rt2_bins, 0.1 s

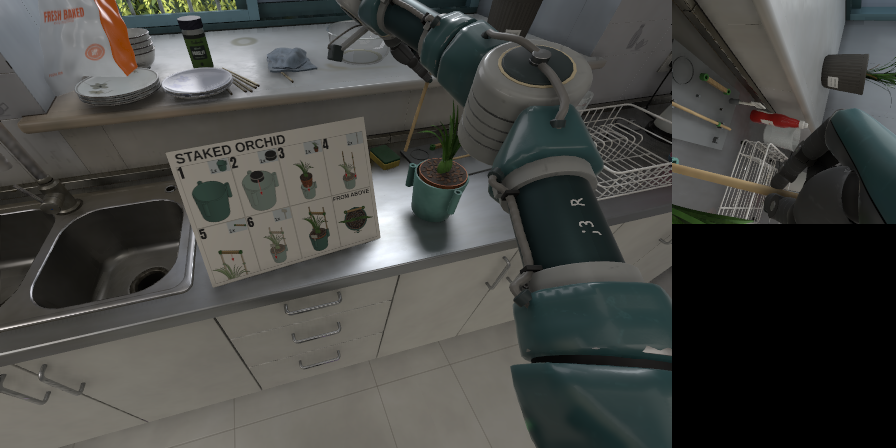R 717 -377 349, -33 -65 -68, 91 -41 -6, 0, tips 15 37 125, 16 55 126, 6 44 66, -10 42 59, -21 41 53. Base. Head -15 46. Camera 133 -24 580, 67 -18 -72, -26 -97 0

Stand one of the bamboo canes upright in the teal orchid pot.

0 131 122 124 121 127 123 255 128 128 128 128 128 128 128 128 128 128 128 128 128 128 128 128 128 128 128 128
